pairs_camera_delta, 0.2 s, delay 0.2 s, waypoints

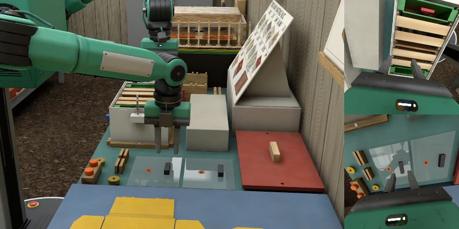R -12 86 1135, -1 93 37, 100 4 -8, 34. L -37 -118 1404, 0 94 35, -100 -3 8, 55. Base. Camera 1344, 0 -93 -36

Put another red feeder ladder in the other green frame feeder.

R: position x=+0 y=+0 z=+0 | L: position x=+46 y=-28 z=+104 rotation rx=+0.8 ry=-0.4 rz=-0.2 | base forward=+0 left=+0 turn_left=+0.0
